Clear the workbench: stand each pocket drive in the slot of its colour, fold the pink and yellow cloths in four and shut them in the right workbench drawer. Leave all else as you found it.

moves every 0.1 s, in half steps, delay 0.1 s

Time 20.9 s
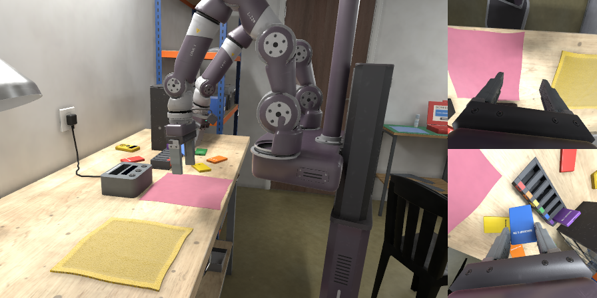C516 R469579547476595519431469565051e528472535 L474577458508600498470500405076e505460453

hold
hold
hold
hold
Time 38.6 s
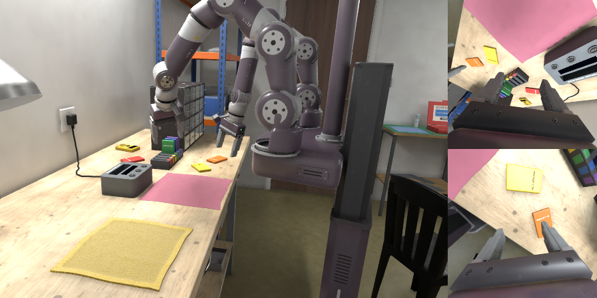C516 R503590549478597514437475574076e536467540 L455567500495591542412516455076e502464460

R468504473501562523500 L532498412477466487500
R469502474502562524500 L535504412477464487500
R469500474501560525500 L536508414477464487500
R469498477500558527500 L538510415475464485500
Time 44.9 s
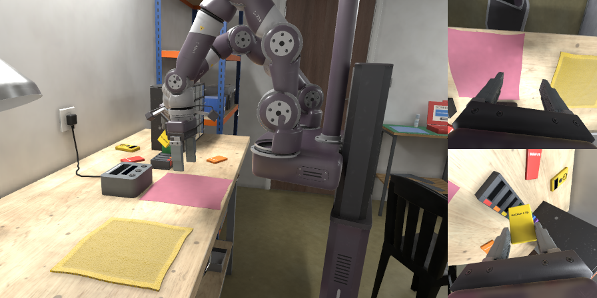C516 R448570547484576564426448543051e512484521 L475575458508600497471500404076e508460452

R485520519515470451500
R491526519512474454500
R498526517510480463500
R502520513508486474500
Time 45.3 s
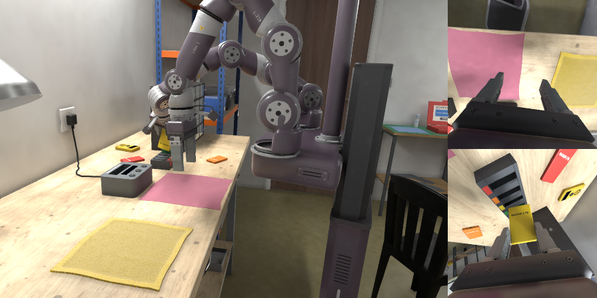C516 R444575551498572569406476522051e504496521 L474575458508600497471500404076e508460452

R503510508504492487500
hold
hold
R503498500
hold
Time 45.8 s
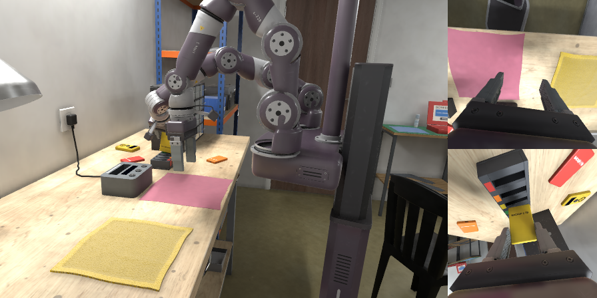C516 R444577552500570571403483517051e502501521 L475575458508600497471500404076e508460452

R501498499501500501500
R500500497
R501506499500500503500
R503512500
R504514501
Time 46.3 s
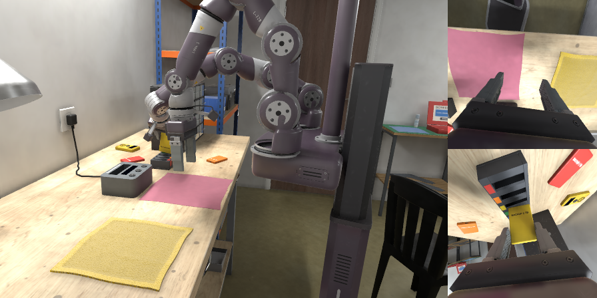C516 R444578552500570572403482516051e501502521 L475575458508600497471500404076e508460452

R504514501
R508510500500500497500
R510508501500500494500
R504506501498500487500
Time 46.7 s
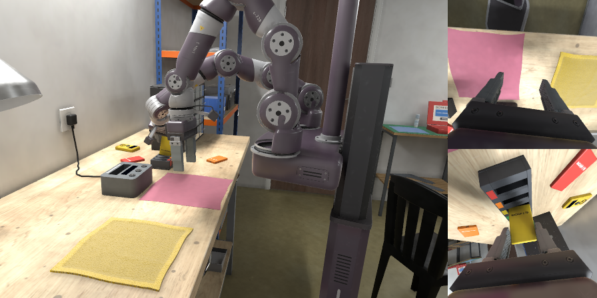C516 R444581552500570571403483517051e501503520 L475575458508600497471500404076e508460452

R500508503496502480500
R497512503498502479500
R497514503498500482500
R500520503498500487500
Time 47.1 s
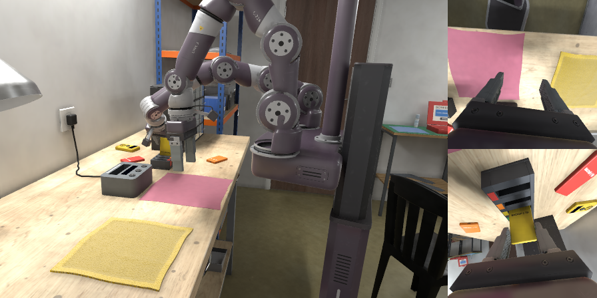C516 R443583552508571570402494517051e498510521 L474575458508600497471500404076e508459452

R503524503
R503520503
R503512503
hold
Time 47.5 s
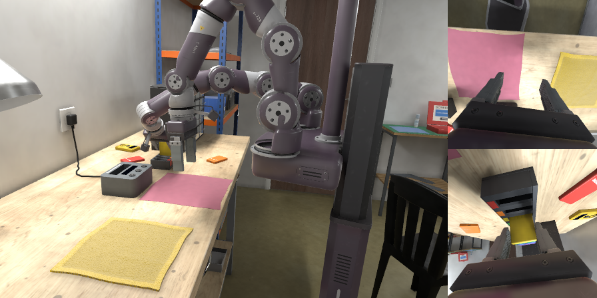C516 R442588552511571570401499517051e497517521 L475575458508600497471500404076e508459452

R503506503
hold
hold
R503506503499500499525
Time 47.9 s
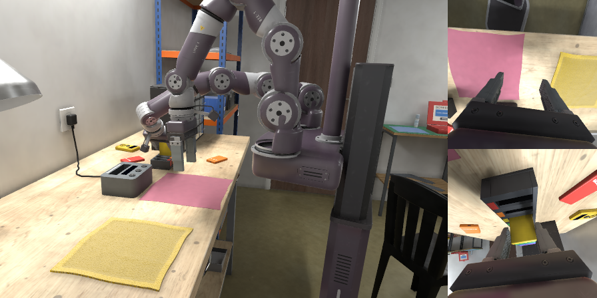C516 R442588552512571570401499517051e496518521 L475575458508600497471500404076e508460452

hold
hold
hold
R504486496
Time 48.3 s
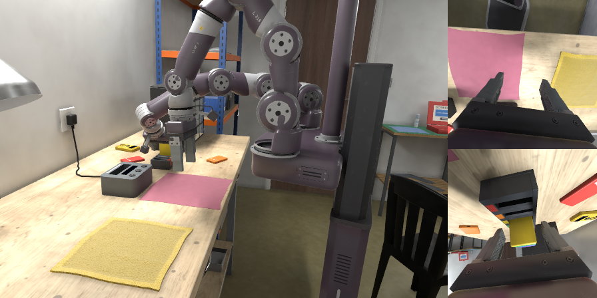C516 R442589552512571570401500517076e496518521 L474575458509600497471500404076e508460452

R501470487
R499454483500498506500
R499442486500494511500
R503438494499490518500 L506498508500494497500
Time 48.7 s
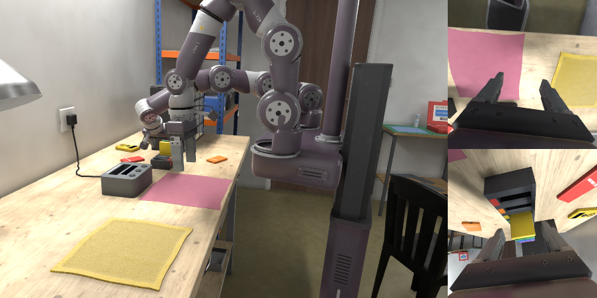C516 R442583550510571570401498517076e497514520 L474575458508600497471500404076e508460452

R507440504498488526500 L512500519503484491500
R516446512496486531500 L520504540506474484500
R523450516494484533500 L528508567508468480500
R532450521494482533500 L532508587508466477500
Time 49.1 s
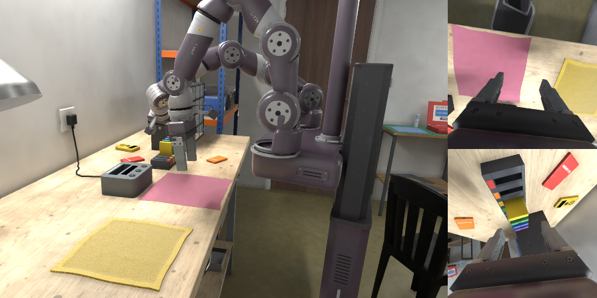C516 R443571550491572569402480508076e505493521 L476576462515599501482503402076e506460454

R543452527494482533500 L533508594508466477500
R559454530494480530500 L530510594508468480500
R572458534494476524500 L528510594508472483500
R582464538492472517500 L526510595508472483500
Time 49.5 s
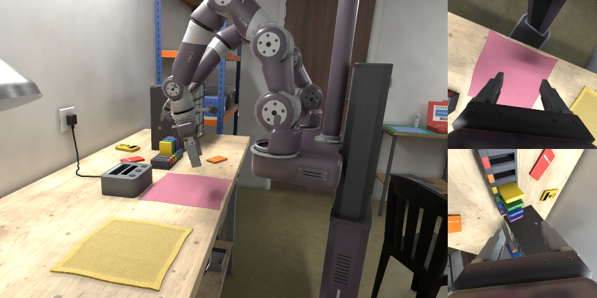C516 R451561555464569563410457495076e521474526 L482578481529595510507508401076e500464461

R592470539492468509500 L523508595508472483500
R599478540493466499500 L521508595508474483500
R603486539491466489500 L519508597508476486500
R606494536491466481500 L518510596508476486500
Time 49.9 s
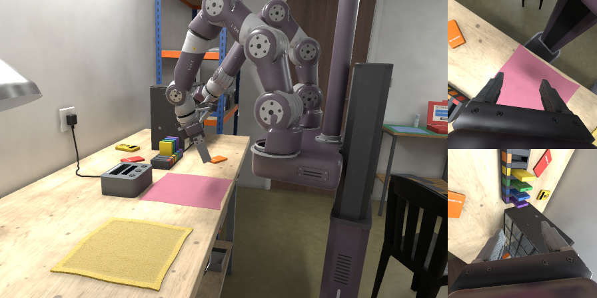C516 R470555563445569548417450477076e544461534 L487580501538590520528509404076e496469470

R612500533489466474500 L515510596508476486500
R613508528486466468500 L513508594508476486500
R613516526480468465500 L513508594507476487500
R610526520476468461500 L513508594507478487500
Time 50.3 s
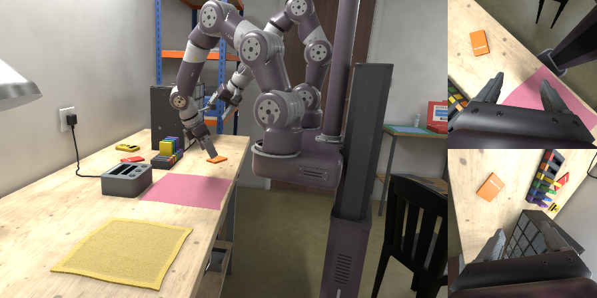C516 R494555570449582527417461459076e565455537 L490583521543585530545509411076e494475480

R605536513474466457500 L511508594508478486500
R594542508479462456500 L509510596508476486500
R577544503487458455500e463512545 L508510595505476486500
R557544501496456458500e455518543 L508508592505476486500
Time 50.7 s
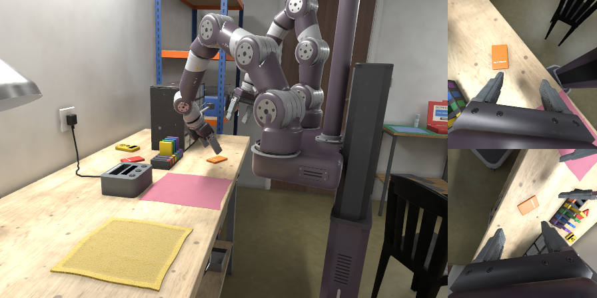C516 R516562572472596500421477443076e564453543 L492585542546579540560506420076e494482490

R538544500500454462500e446520540 L506506588508476486500
R524542501502458469500e446522535 L504506575508478488500
R513538501503468479500e453522527 L503506555507482490500
R506526500504480487500e468516517 L503504532504486493500
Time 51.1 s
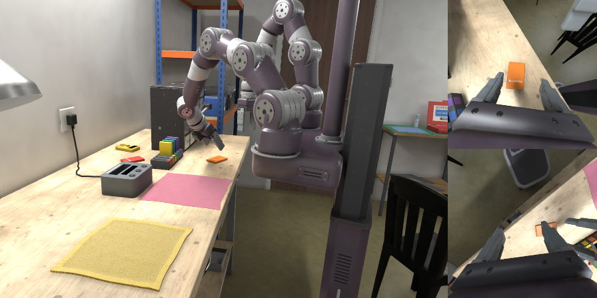C516 R526572572501600493440495420076e554457551 L494587561546573550572502431076e494490498

R503510497e485506508 L502500513
Re496502502 L501498501
hold
hold
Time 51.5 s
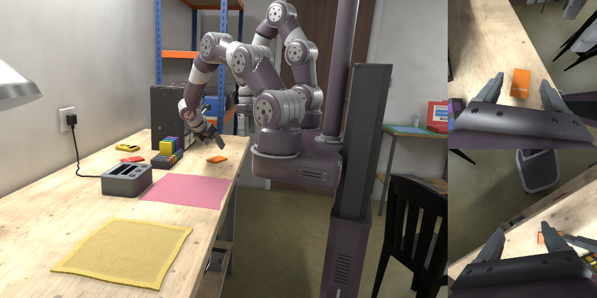C516 R527576573507600495447500415076e550459553 L494588565545571554576500436076e494492500

L500498497501500499500
hold
R498498496
hold
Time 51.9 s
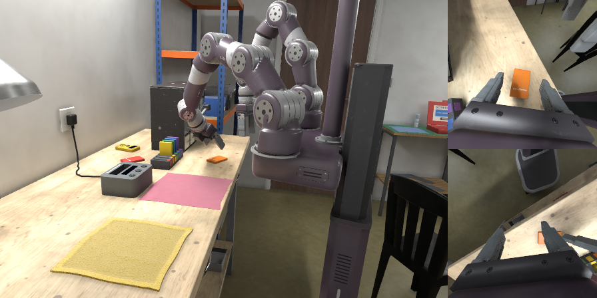C516 R527576573507600495447500415076e550459553 L494588565546571554576500436076e494492500

hold
hold
L500528494
L500556492
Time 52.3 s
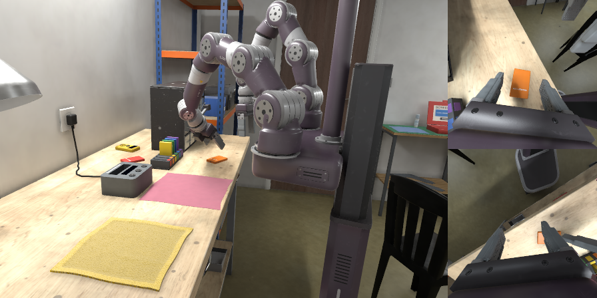C516 R526576572507600495447500415076e550459553 L494588565546571554576500436076e494492500

L501564493
L500554497
L500540497
L500524497
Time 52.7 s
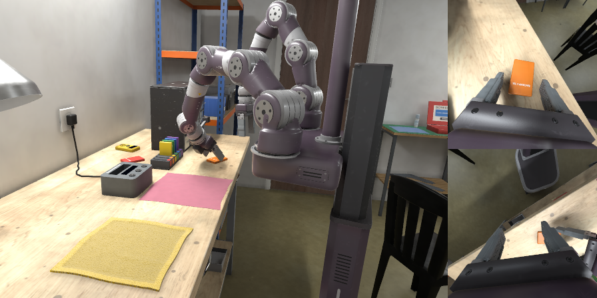C516 R526576572507600495447500415076e550459553 L494601565546571554576500435076e491502503

hold
L503500497
hold
hold
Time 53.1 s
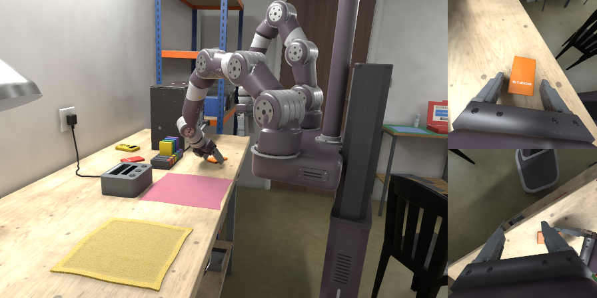C516 R526576572507600495447500415076e550459553 L494604564546571554576500435076e490504503

hold
hold
L500498497
L498498496
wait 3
L503498497500500500460
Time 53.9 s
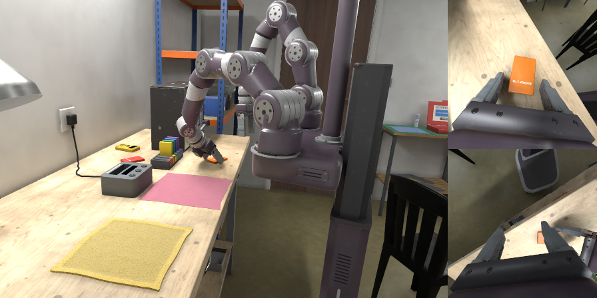C516 R526576572507600495447500415076e550459553 L493604564546571554576500436076e490504503

L501498496500500500460
L500498497500500500460
L501498499500500500490
L501486499501500501490
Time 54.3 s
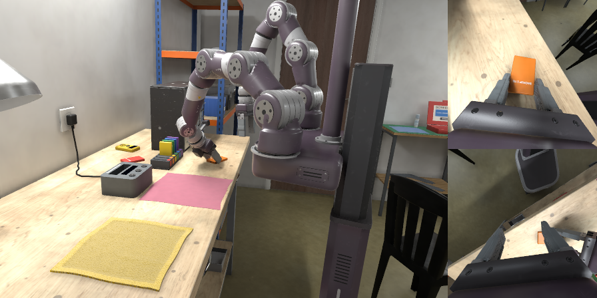C516 R526576572507600495447500415076e550459553 L493604564546571554577500436051e490504503

L503466497500500503490
L501446487506512508500
L497430465516530521500
L490428447522542532500
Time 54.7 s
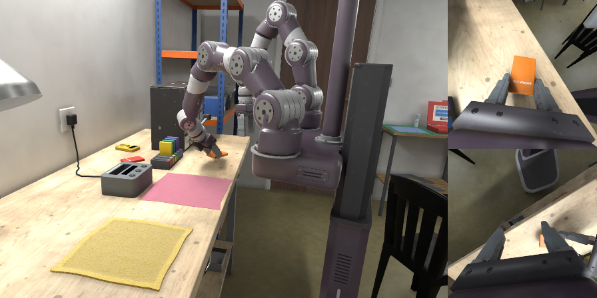C516 R526576572507600495447500415076e550459553 L493596562545571554572506431051e492499501

L482436437524546536500
L476446437521546539500
L472456439518544539500
L467460445517544540500
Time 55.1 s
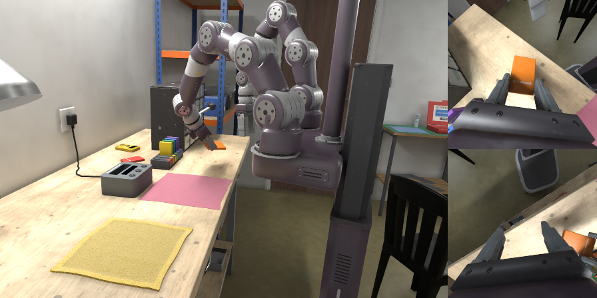C516 R526576572507600495447500415076e550459553 L489583550542574552541535416051e493485491

L463464449516546542500
L460468455516546542500
L456472462516546542500
L454474468514546543500
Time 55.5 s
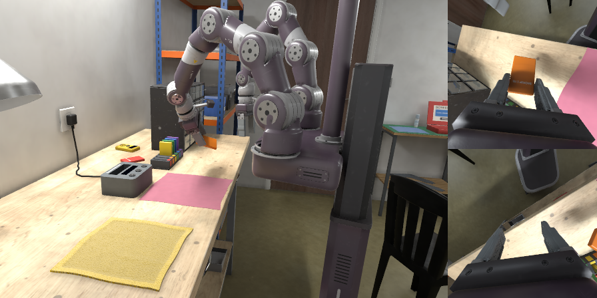C516 R526576572507600495447500415076e550459553 L481575540536580549499553415051e495478482

L454476473513546542500
L452478478514546541500
L451480485516546542500
L449484491516544542500
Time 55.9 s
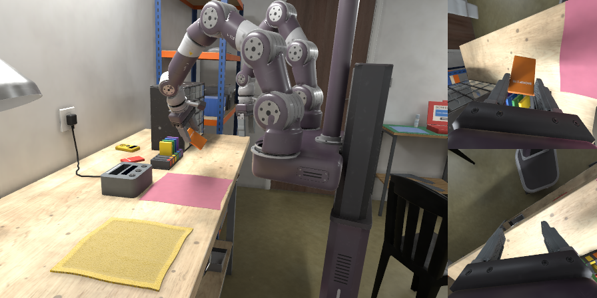C516 R526576572507600495447500415076e550459553 L470571535527584547455554429051e495475477

L449486496516544542500
L450488500517544543500
L451492503517542543500
L452496507517540543500
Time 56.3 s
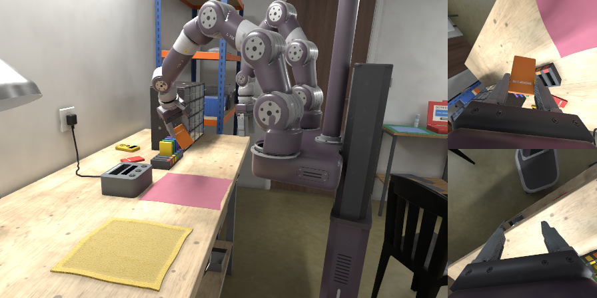C516 R526576572507600495447500415076e550459553 L459569535517585551420542457051e494475475

L454498512519540545500
L457502517521540544500
L460508520521540544500
L465514523521536544500e482524505
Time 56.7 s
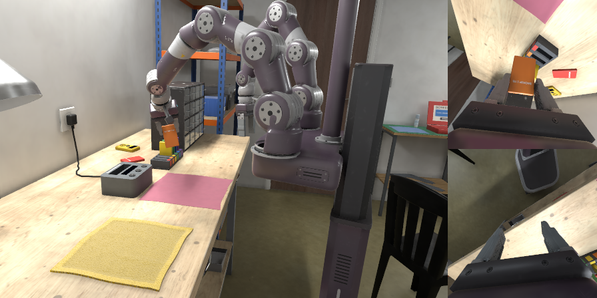C516 R526576572507600495447500415076e550459553 L449569538507580559402516489051e492478475

Re495498506 L474520525521534542500e483530506
R501500499e501504499 L482522522518528536500e492520503
L491522516515522528500
Re501502499 L500516508509514517500e497528500
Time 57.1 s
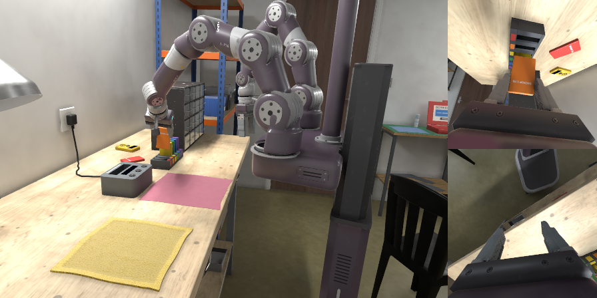C516 R526576572507600495447500415076e550459553 L443574543500572569402488513051e488484476

hold
L503500500501500501500
L501498499
hold
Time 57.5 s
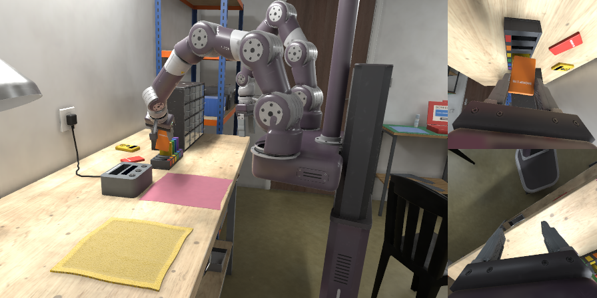C516 R526576572507600495447500415076e550459553 L443575544499570571403482516051e488488476

L501506499
L503520500
L504526501
L503522500
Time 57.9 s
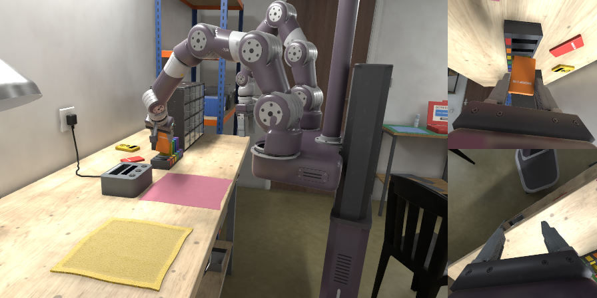C516 R526576572507600495447500415076e550459553 L444578545499570571403483516051e487489476

L501516499
L503514497
L506510497501500499500
L510506498501500496500
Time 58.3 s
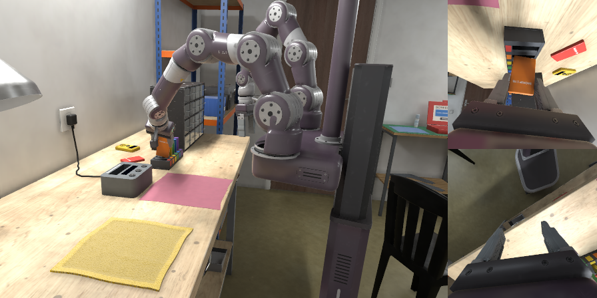C516 R526576572507600495447500415076e550459553 L444582545499570572403483516051e486492477

L506506497498502490500
L499506499497502486500
L494510500496500480500
L494512500496500480500
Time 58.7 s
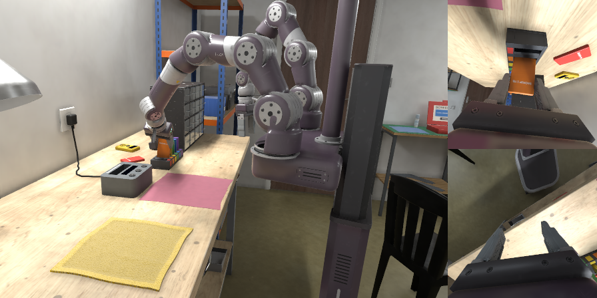C516 R526576572507600495447500415076e550459553 L443584545505571571402491517051e484494478

L496516499498500485500
L499522499
L500522497
L500514497
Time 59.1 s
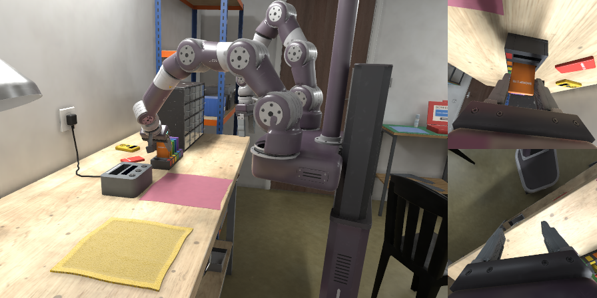C516 R526576572507600495447500415076e550459553 L442588545512571570401500517051e479499479

L501508499
hold
L501500499
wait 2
L501500499500500500525
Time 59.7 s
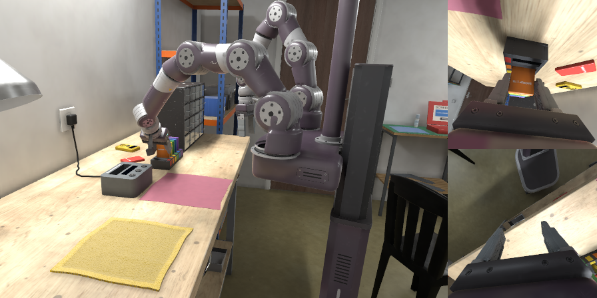C516 R526576572507600495447500415076e550459553 L442590545512570570401500517051e478500479

hold
hold
hold
L500488494
